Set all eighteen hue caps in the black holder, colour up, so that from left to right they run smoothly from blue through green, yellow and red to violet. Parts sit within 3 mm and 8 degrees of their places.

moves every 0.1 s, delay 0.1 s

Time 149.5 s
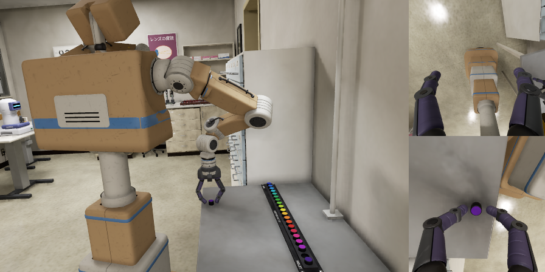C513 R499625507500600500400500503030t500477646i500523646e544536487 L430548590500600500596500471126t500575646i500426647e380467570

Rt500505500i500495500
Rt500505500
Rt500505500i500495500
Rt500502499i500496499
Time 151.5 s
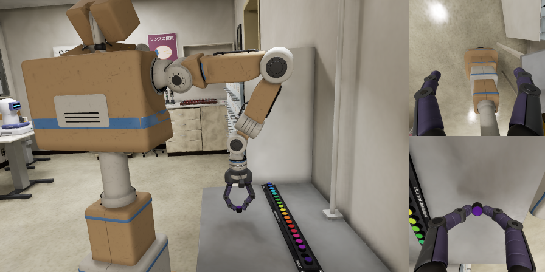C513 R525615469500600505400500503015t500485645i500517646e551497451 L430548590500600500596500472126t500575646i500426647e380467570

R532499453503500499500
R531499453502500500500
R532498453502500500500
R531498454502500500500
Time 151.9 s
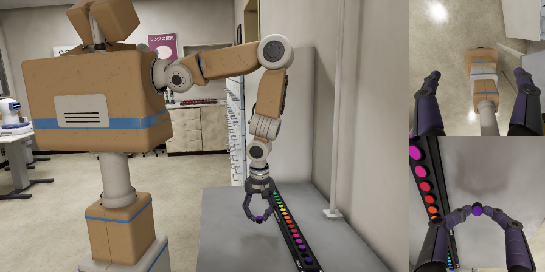C513 R539615449500600509400500503015t500485645i500517646e549490447 L430548589500600500596500471126t500575646i500426647e380467570

R531499453502500499500
R531500453502500499500
R532499453502500499500
R532500454502500499500
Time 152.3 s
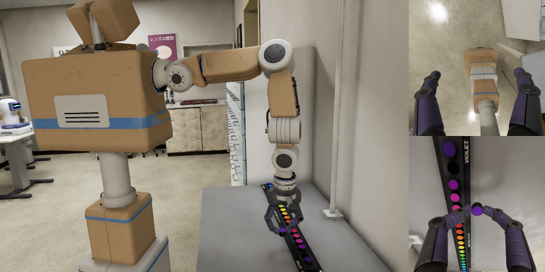C513 R552615430500599511400500502015t500485645i500517646e550495447 L430548589500600500596500471126t500575646i500426647e380467570

R524504464502500499500e496550498
R515509477e492542489
R506510486501501499500
R501510495
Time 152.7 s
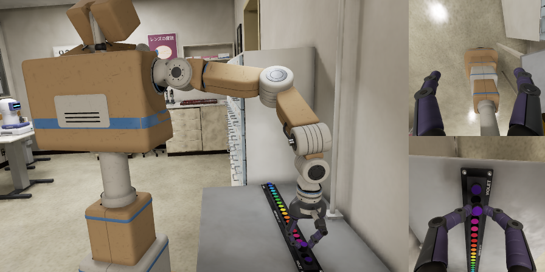C513 R562618416500599513400499502015t500485645i500517646e548512446 L430548589500600500596500472126t500575646i500426647e380467570

R500506500
hold
hold
hold
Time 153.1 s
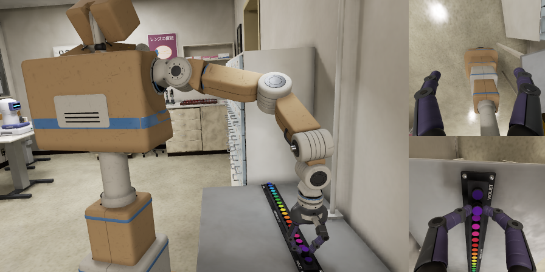C513 R562620416500599514400500503015t500485645i500517646e547516445 L430548590500600500596500471126t500575646i500426647e380468570

R499501499
R499503499
R498502498
R498501498499500500500
R500502499496500500500e503493503
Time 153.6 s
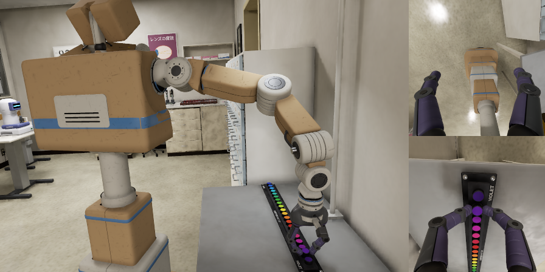C513 R562622416501599514400500503015t500485645i500517646e546518444 L430548589500600500596500471126t500575646i500426647e380468570

R499503501494500500500e506487506
R498501502495500500500
hold
hold
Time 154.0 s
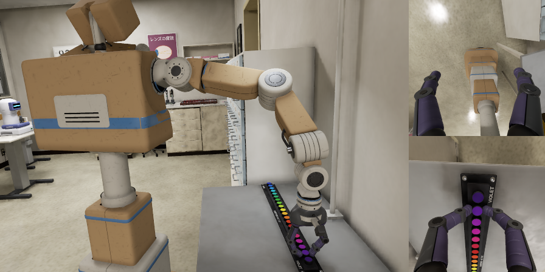C513 R562623416500600508400500503015t500485645i500517646e548514446 L430548590500600500596500471126t500575646i500426647e380468570

hold
Rt500505498i500492497
Rt500501500i500499500
Rt500498500i500502500
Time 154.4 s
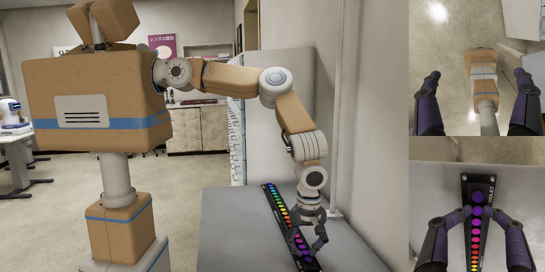C513 R562623416500600507400500503016t500484646i500517646e548513446 L430548589500600500596500471126t500575646i500426647e380468570

Rt500496500i500504500
Rt500489499i500511500
Rt500483500i500519500
Rt500488500
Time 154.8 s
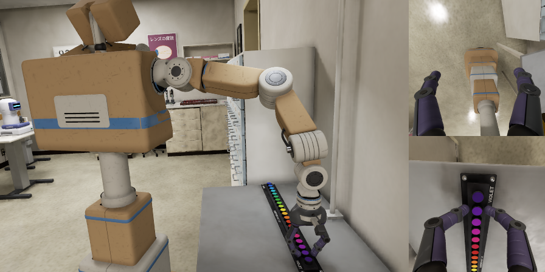C513 R562623416500600507400500503031t500475646i500523646e548513446 L430548589500600500596500471126t500575646i500426647e380468570

Ri500507500
hold
Ri500498500
R499492499
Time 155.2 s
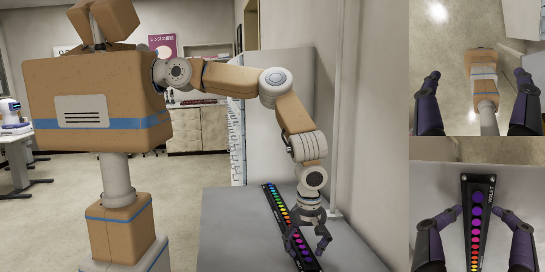C513 R562623416500600508400500503051t500467646i500534646e548513446 L430548589500600500596500471126t500575646i500426647e380468570

R499482499
R497468500499500500500
R493455503498500500500
R485452508498500500500
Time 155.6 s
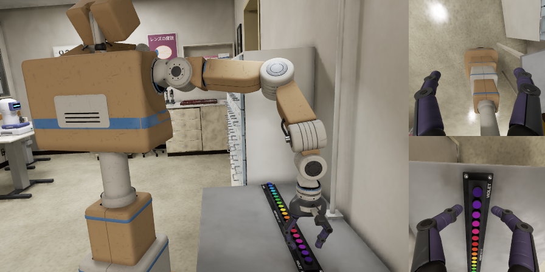C513 R561614416501600506400500503050t500467646i500533646e550507448 L430548589500600500596500471126t500575646i500426647e380468570

R473460514498500501500
R462473519498500501500
R454487523497500501500
R454496524
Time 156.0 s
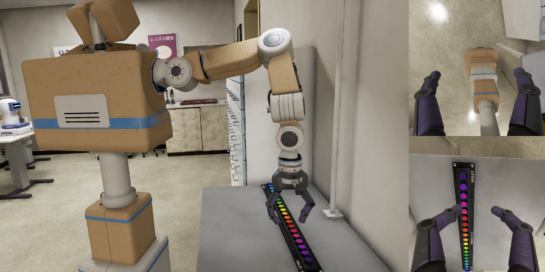C513 R550600423501600503400501503050t500466646i500533646e551487453 L430548590500600500596500471126t500575646i500426647e380468570

R459499521498500501500
R470499514
R485499506
hold
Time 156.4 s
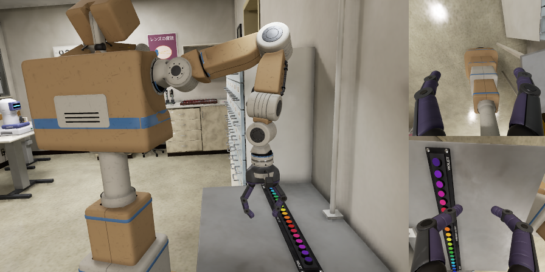C513 R535600431500600500400500503050t500466646i500533646e550483456 L430548590500600500596500471126t500575646i500426647e380468570

hold
hold
hold
hold
